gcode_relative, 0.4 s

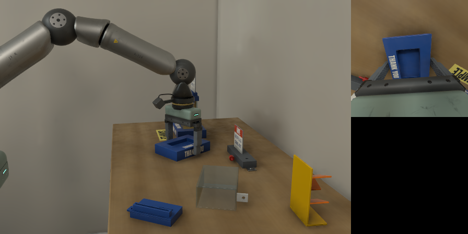R 675 57 20, 0 0 -100, -53 85 0, 110. Camera 473 -960 371, 17 95 -24, 98 -18 -1

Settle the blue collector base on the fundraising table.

G91 G1 X0.0 Y0.0 Z-0.3 A0.0 B0.0 C0.0 S89.8
